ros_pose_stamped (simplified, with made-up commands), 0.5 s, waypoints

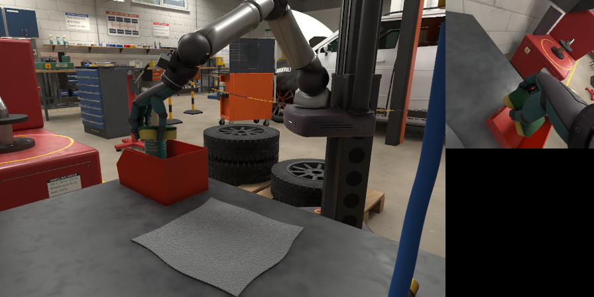R 597 410 179, 4 10 -99, 95 -31 1, 43, tips 15 15 125, 21 74 126, 4 73 126, -12 68 122, -27 68 109. Camera 430 1182 346, -3 -97 -26, -100 3 0
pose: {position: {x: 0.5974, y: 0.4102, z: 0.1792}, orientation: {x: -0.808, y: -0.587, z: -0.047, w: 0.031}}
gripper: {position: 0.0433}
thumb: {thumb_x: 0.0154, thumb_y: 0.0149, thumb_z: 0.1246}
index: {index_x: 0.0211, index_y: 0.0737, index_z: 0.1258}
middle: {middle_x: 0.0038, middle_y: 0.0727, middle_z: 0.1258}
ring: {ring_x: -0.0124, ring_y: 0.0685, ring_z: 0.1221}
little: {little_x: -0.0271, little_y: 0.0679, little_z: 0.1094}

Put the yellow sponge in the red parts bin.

pose: {position: {x: 0.5722, y: 0.3692, z: 0.1745}, orientation: {x: -0.813, y: -0.580, z: -0.038, w: 0.035}}
gripper: {position: 0.0283}
thumb: {thumb_x: 0.0154, thumb_y: 0.0213, thumb_z: 0.1246}
index: {index_x: 0.0211, index_y: 0.0708, index_z: 0.1255}
middle: {middle_x: 0.0039, middle_y: 0.0705, middle_z: 0.1253}
ring: {ring_x: -0.0129, ring_y: 0.0667, ring_z: 0.1211}
little: {little_x: -0.0270, little_y: 0.0679, little_z: 0.1094}
